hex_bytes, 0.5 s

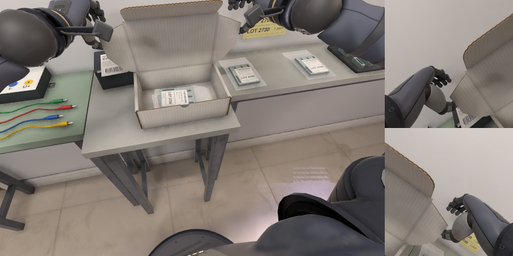R 117 227 536, -27 79 56, -26 -62 74, 49, tips 12 15 124, 21 79 125, 4 79 125, -12 80 122, -28 82 109. L -225 228 464, 2 79 62, 6 62 -79, 50, tips 12 -14 124, 21 -79 126, 4 -79 125, -13 -80 122, -28 -82 109. Base. Head -24 53. Camera 424, 0 80 60, 100 0 0

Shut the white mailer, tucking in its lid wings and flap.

91A64F7878F18207DE7908247FD8048008008008008008008008008008008008009219AF7866F38318177978237FC807800800800800800800800800800800800800800800800800800
